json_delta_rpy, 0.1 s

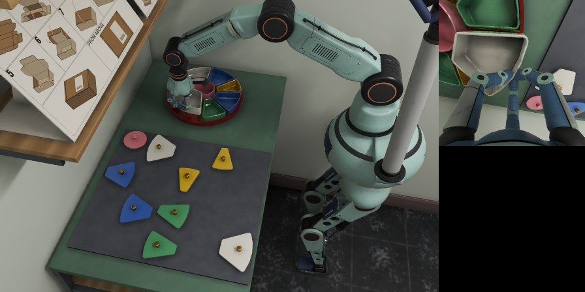R 627 -3 97, -2 -5 -100, 30 95 -5, 1, tips 0 -6 143, 7 7 143, -7 7 143. Base. Camera 265 1047 1177, 14 -63 -77, -98 -21 0

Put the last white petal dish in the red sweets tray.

{"arm": {"position": {"x": 0.8, "y": -2.1, "z": -0.6}, "rotation": {"roll": -0.1, "pitch": 0.3, "yaw": -0.5}, "grip": 0.00}}
